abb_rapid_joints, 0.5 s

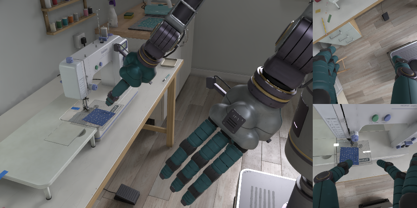R joints -9 71 31 83 75 -62 9, 869 150 918, 60 -16 -78, -14 -99 9, 90, tips 0 -60 232, 37 163 208, 0 58 235, -37 164 207. L joints 20 5 -25 137 31 10 -16, 446 505 986, 38 -1 -92, -43 -88 -17, 202, tips 0 120 232, 37 -117 235, 0 -116 235, -37 -117 234. Torso joints 119. Camera 408 1013 1472, 28 -80 -53, -95 -33 0
T_ROB_R: MoveAbsJ [-9.0,71.1,31.5,83.5,74.8,-62.3,8.6], vmax, fine, tool0;
T_ROB_R: g_MoveTo 89.6;
T_ROB_R: Set_thumb [0.0,-60.2,231.7];
T_ROB_R: Set_index [36.8,163.3,207.6];
T_ROB_R: Set_middle [0.0,57.7,234.9];
T_ROB_R: Set_ring [-36.8,163.6,206.9];
T_ROB_L: MoveAbsJ [19.8,5.2,-25.4,137.3,31.5,9.6,-16.3], vmax, fine, tool0;
T_ROB_L: g_MoveTo 201.7;
T_ROB_L: Set_thumb [0.0,119.6,231.8];
T_ROB_L: Set_index [36.8,-116.9,234.6];
T_ROB_L: Set_middle [0.0,-116.3,235.0];
T_ROB_L: Set_ring [-36.8,-116.6,234.2];
Set_torso [118.5];

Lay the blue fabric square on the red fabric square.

T_ROB_R: MoveAbsJ [1.6,58.0,38.1,102.1,81.2,-58.1,5.0], vmax, fine, tool0;
T_ROB_R: g_MoveTo 90.3;
T_ROB_R: Set_thumb [0.0,-60.7,231.4];
T_ROB_R: Set_index [36.9,164.5,207.0];
T_ROB_R: Set_middle [0.0,57.8,234.8];
T_ROB_R: Set_ring [-36.9,164.0,206.6];
T_ROB_L: MoveAbsJ [20.0,5.2,-25.2,137.3,31.8,9.4,-16.6], vmax, fine, tool0;
T_ROB_L: Set_index [36.9,-116.9,234.5];
T_ROB_L: Set_middle [0.0,-116.2,235.1];
T_ROB_L: Set_ring [-36.9,-116.7,234.2];
